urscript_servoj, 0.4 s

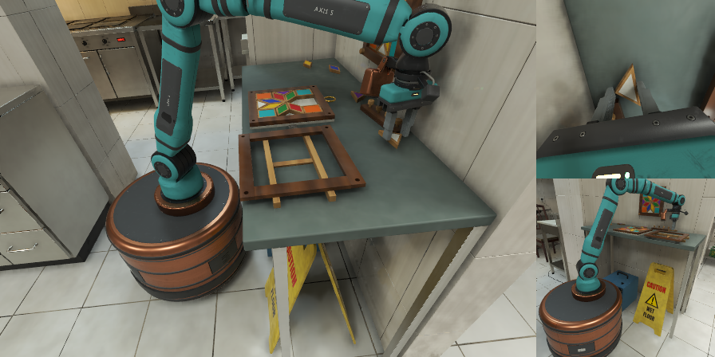R joints 29 19 83 0 78 -128, 748 -376 890, 0 0 -100, -99 -16 0, 39. Camera 396 -921 1232, 4 78 -63, 99 -10 -6
servoj([0.5018, 0.3274, 1.4534, 0.0024, 1.3572, -2.2291])
rq_move(165)

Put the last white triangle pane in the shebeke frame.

servoj([0.4962, 0.2882, 1.4446, 0.0034, 1.4012, -2.0647])
rq_move(188)
